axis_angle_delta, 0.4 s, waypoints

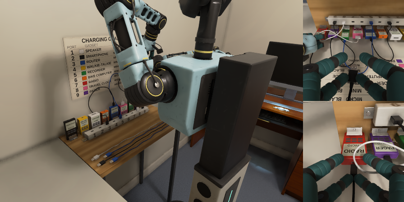R 564 -184 126, 41 3 -91, -12 99 -3, 27, tips 19 -22 131, 19 22 131, -19 8 131, -19 -8 131. L 429 -27 357, 40 6 -91, -14 99 0, 17, tips 18 16 131, 19 -17 131, -19 -15 130, -19 12 129. Base. Camera -322 557 579, 68 -60 -42, -65 -76 5

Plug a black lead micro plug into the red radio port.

right position: -0.1 0.0 -1.0; rotation: -0.09 0.99 -0.11 0.1; gripper: 2.7; index: 0.0 0.0 0.0; middle: 0.0 -1.6 -0.8; ring: 0.0 1.6 -0.8
left position: 0.0 0.0 0.0; gripper: 1.7; thumb: 0.0 0.0 0.0; index: 0.0 0.0 0.0; middle: 0.0 1.6 -0.7; ring: 0.0 -1.4 -0.6
base: 0.0 0.0 0.0
